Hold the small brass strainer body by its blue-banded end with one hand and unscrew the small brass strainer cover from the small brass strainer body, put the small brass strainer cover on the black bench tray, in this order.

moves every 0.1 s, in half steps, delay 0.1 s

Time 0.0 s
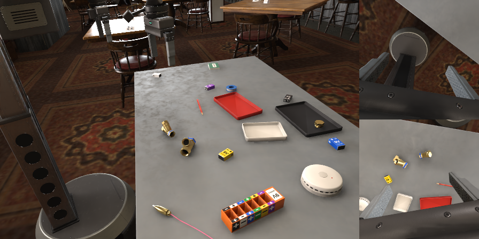C531 R483562449500600500449500586110e463444414 L418558527500600500551500414110e414462582

hold
B501500497
B502500490
R500500500 L500500500 B505500479
B508500467
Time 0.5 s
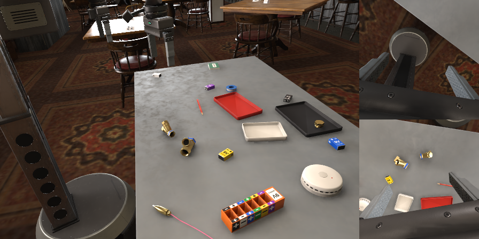C531 R482562447500600500451500587110e462444413 L418558527500600500550500413110e415462582

R500502497 B510500457
R500502497 B512499447
R499500496 L500500497 B514499439
B517499432
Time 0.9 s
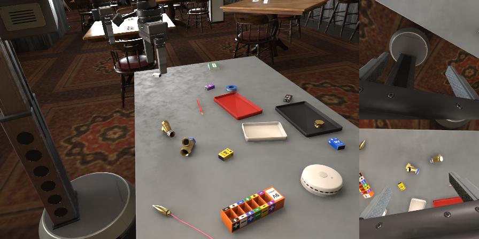C531 R477562429500600500464500593110e452444397 L426558517500600500536500407110e431462572

B518499426
B519499420
L502500499 B519498418
R499500498 B521498414
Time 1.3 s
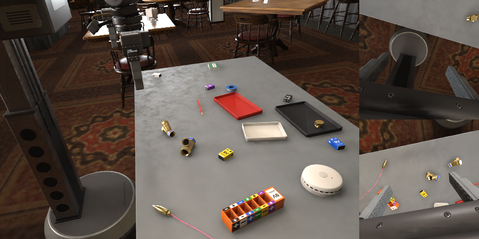C531 R465562404500600500486500599110e433444379 L435558502500600500514500401110e452462554

B520498415
B520498416
B520498418
B519499423
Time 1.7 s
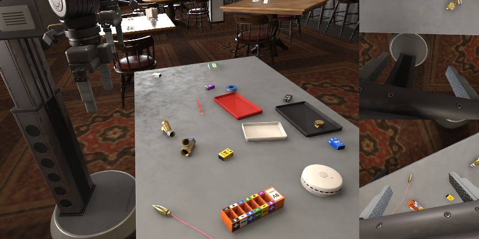C531 R448562383500600500507500600110e415444367 L439558485500600500493500400110e465462535

B517499427
B516499433
B514499442
B512499450
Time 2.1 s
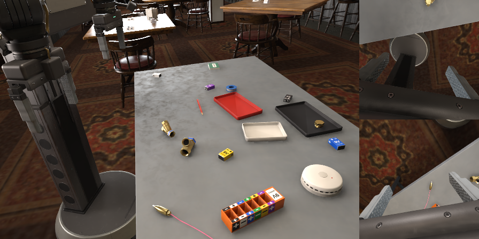C531 R429562367500600500527500596110e392444358 L441558469500600500473500404110e476462512

B509499459
R501498504 B507499471
B504499481
R503498503 L501500504
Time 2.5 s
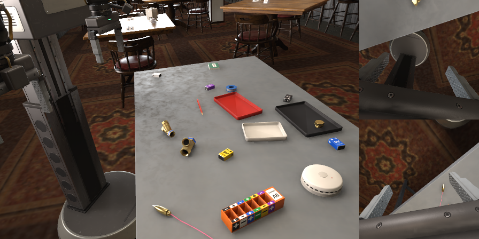C531 R417562361500600500537500593110e377444355 L440558460500600500463500407110e481462497

R503500503
hold
hold
hold
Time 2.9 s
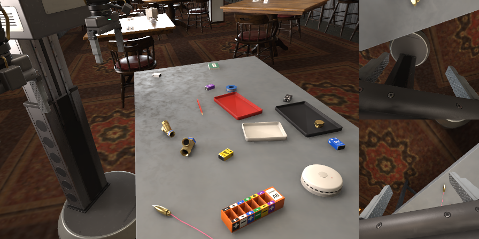C531 R417562361500600500538500593110e377444355 L440558460500600500462500407110e481462496

hold
B500500500
hold
R497498500502500499500
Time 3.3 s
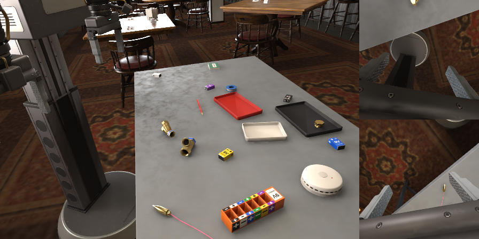C531 R417562361500600500538500593110e377444355 L440558460500600500462500407110e481462497

R493498498505500496500
R490500498505500493500e469502494
R487500497508502491500e465502495
R486500499509502489500e458504496
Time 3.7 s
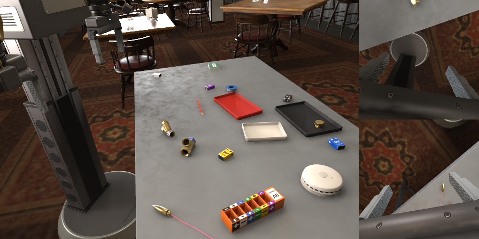C531 R415562360503600503538496592110e372445354 L440558460500600500462500407110e481462497

R486500502511500488500e447510492
R485502504511500485500e441514492
R486504509514500483500e437518490
R487508513516498479500e430526491
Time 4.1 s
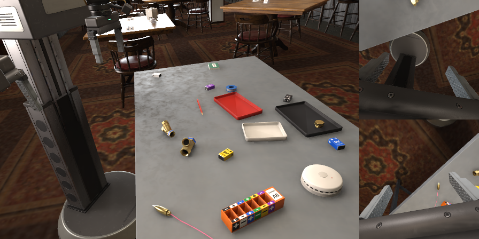C531 R413562361511599510538486592110e364446353 L440558460500600500462500407110e481462497

R490508519518496477500
R496510527518496475500
R503512534520496471500
R511512541521494466500
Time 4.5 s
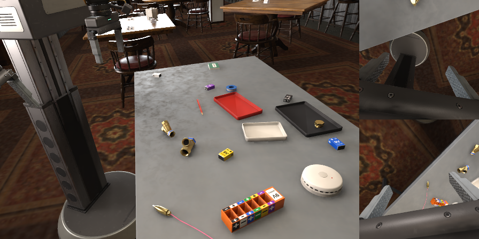C531 R411564365527594522532470590110e350452352 L440558460500600500462500407110e481462497

R518512547522490464500e435566491
R527510558522488461500e443576491
R535508567522486458500e450586490
R546502577523484455500e463592490
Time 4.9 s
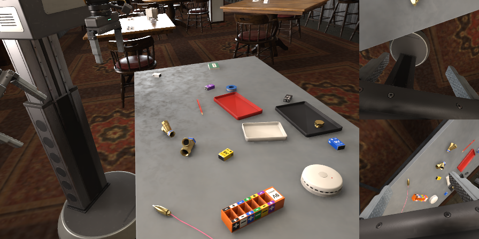C531 R416566376548578539513449585110e335469349 L440558460500600500462500407110e481462497

R554496583521482451500e474600491
R560488591520480449500e489604491
R565480594519478448500e505602488
R570478600518476446500
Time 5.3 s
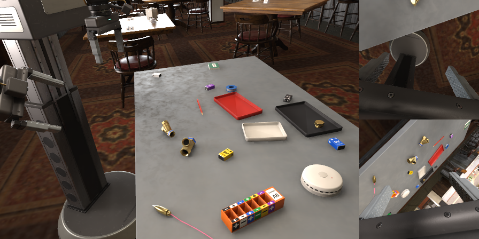C531 R426565390563556554488439578110e332484348 L440558460500600500462500407110e481462497

R573480603517474449500e547610487
R577488608515468456500e576612488
R581498610510462465500e604608491
R578514609506460476500e624600498
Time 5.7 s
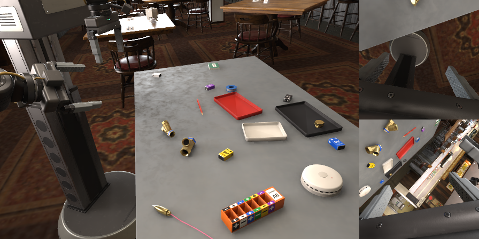C531 R440562411564528571453441566110e340505346 L439558460500600500462500407110e481462497

R577522605503458485500e636586507
R575524602498458491500e645570514
R570520600495456494500e650554523
R566514604492456496500e655538532
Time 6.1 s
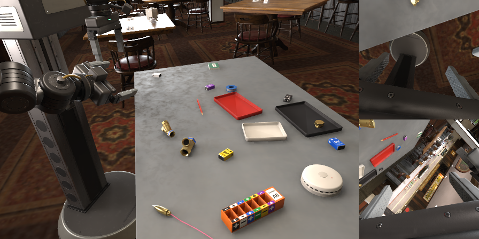C531 R455566431544521587431446548110e365522346 L440558460500600500462500407110e481462496

R562506602490456498500
R555502600489456499500
R551494598487456497500
R544490596483458496500
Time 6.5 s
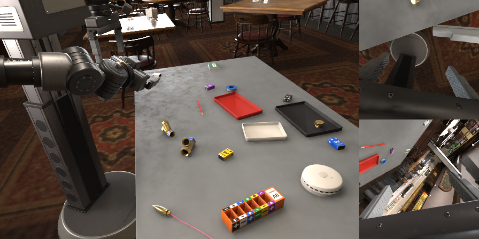C531 R467567450517526595419449528110e395528354 L440558460500600500462500407110e481462496

R536488590478458492500
R528488578473458489500
R523492565465456480500e621434576
R519498541460454471500e604422575
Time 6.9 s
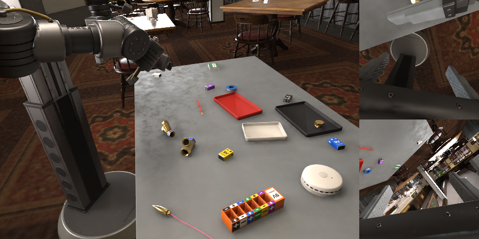C531 R474565466492540591410457510110e423522367 L440558460500600500462500407110e481462496

R516504516457450461500e586410569
R517506489454450458500e571404563
R517506467456452456500e554406552
R518502453458454459500e537410545
